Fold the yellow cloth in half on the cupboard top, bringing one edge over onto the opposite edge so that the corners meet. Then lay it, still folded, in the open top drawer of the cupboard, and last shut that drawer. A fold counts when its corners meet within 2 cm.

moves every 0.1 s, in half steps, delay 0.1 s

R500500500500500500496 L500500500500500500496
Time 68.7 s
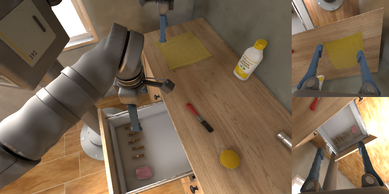C558 R481612309500600500488500401124e423551249 L507626426500600500512500599124e454577489

R503502510500498498500 L506500499502508500500
R509506523501496496488 L516502498504520501488
R518510544501494492500 L530504498508538501500
R527516565502490488481 L546506497510558503481
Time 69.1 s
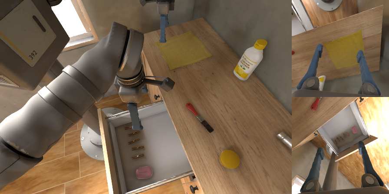C558 R482613311502600500489500401112e424552251 L509626426500600502521498598113e456577487

R534518582502488486500 L556506496514570502500
R535520590502486484492 L562506495516578502492
R537522592501486482500 L564508493516580500500
R535522592503486481492 L564508495516580500492e530532439
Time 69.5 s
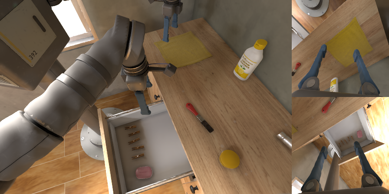C558 R489617327511599501497501400091e431555258 L519627425501599510562491578092e461579478

R537522592503486481500 L564508495516580500500
R537522592503486481493 L564508495516582500492e522526444
R538520594503486481500 L566506495516582500500e521518449
R536520594503486481491 L566506495516582500492
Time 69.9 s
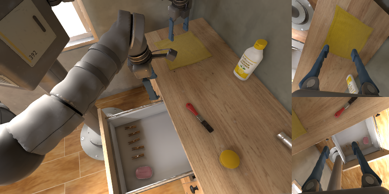C558 R494620339519598503504503400081e437559267 L528628424506599516587487548081e465584469

R538520594503486481500e531538558 L566508495516580500500
R537522592503486481492 L566508493516580500492
R535522592503486481500 L566508495518580499500
R537520592503486481493 L566506493518582499492
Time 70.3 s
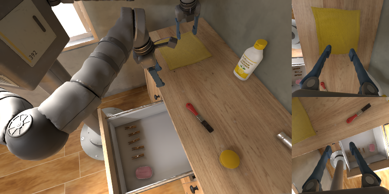C558 R501623356529595507513503401060e442564276 L540629423514597521599486499060e468588460

R538520594503486481500 L566508495518582499500
R538520594501486482492 L568506492516582500493
R536520594501486482500 L568508492516582500500
R535520592501486482492 L568506492516582498492
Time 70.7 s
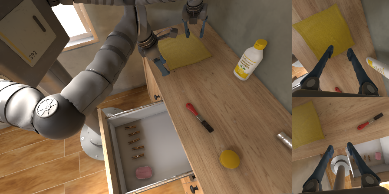C558 R506626369536593510520502402049e446569287 L549630422521595521591489460050e469590453

R535522592503484481500 L566508493516582498500
R537522590503484481492 L564510493516582498492
R535524586503486481500 L560514493516582498500
R534528582503486481500 L556516494516580498500
